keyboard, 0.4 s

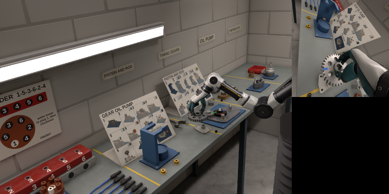R 247 736 1485, 0 100 0, -99 0 -11, 28, tips 14 27 124, 25 70 125, 6 70 125, -10 42 56, -22 42 51. Base. Camera 1695, -3 38 93, 100 9 0

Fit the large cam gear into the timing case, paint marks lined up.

> d71 f6 w64 e26 x15
